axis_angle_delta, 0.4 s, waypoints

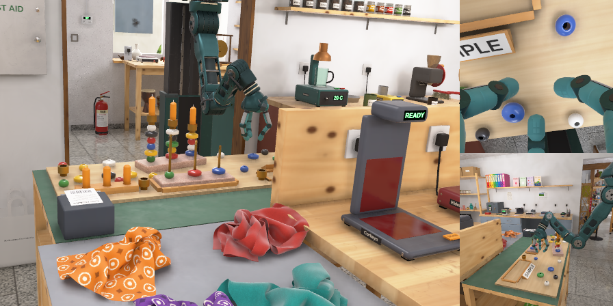R 490 61 130, 0 0 -100, -58 -81 0, 40, tips 0 -28 152, 25 14 152, -24 14 152. Base. Camera 2080 -699 525, -89 38 -26, 37 92 6

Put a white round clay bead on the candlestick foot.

position: -7.0 12.8 -3.4; rotation: 0.02 0.01 1.00 13.6; gripper: 4.1; thumb: 0.0 0.0 0.0; index: 0.1 0.0 0.0; middle: 0.0 0.1 0.0
base: 0.0 0.0 0.0
